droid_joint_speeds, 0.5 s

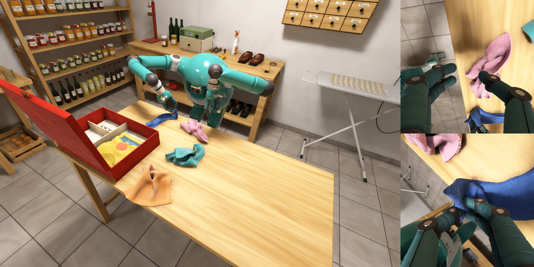R joints 123 55 -80 99 126 -73 117, 442 7 56, -32 38 -87, 55 -67 -50, 0, tips 0 -9 146, 12 2 147, -12 3 147. L joints 113 88 -53 114 -69 106 48, 443 273 140, -1 -1 -100, 99 -17 -1, 35, tips 0 27 145, 12 -25 147, -12 -26 147. Torso joints 331. Base. Camera 1271 660 714, -68 -37 -63, -51 86 5

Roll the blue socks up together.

[-0.13, 0.05, 0.07, -0.08, 0.14, 0.00, -0.17, 1.00, 0.000, 0.000, 0.000, 0.000, 0.000, 0.000, 0.000, 0.000, 0.000, 0.01, 0.00, 0.00, 0.00, 0.00, 0.00, 0.00, 0.73, 0.000, 0.000, 0.000, 0.000, 0.000, 0.000, 0.000, 0.000, 0.000, -0.002, 0.000, 0.000, 0.000]
